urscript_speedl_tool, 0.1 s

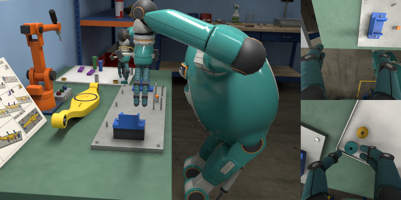R -138 481 1705, 1 100 0, -43 0 90, 43, tips 0 -31 145, 12 30 146, -12 30 146. L -13 296 872, 1 100 1, 8 -1 100, 126, tips 0 75 145, 12 -74 147, -12 -74 147. Base. Camera 1330, 1 34 94, 100 -3 0

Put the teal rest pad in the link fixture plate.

speedl(in_tool([0.000, 0.000, 0.000, 0.00, 0.00, 0.00]), a=5) # right
rq_move(167) # right
set_thumb([0.000, 0.000, 0.000]) # right
set_index([0.000, 0.000, 0.000]) # right
set_middle([0.000, 0.000, 0.000]) # right
speedl(in_tool([0.000, 0.000, 0.000, 0.00, 0.00, 0.00]), a=5) # left
rq_move(0) # left
set_thumb([0.000, 0.000, 0.000]) # left
set_index([0.000, 0.000, 0.000]) # left
set_middle([0.000, 0.000, 0.000]) # left
set_base([0.000, 0.000, 0.00])
